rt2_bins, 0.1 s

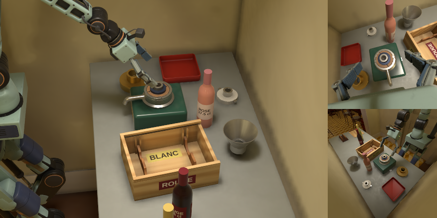R 553 8 203, 60 1 -80, 2 -100 0, 138. Base. Camera 407 -1457 1373, 9 73 -67, 99 -12 1

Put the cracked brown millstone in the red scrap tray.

0 130 128 123 128 128 128 74 128 128 128
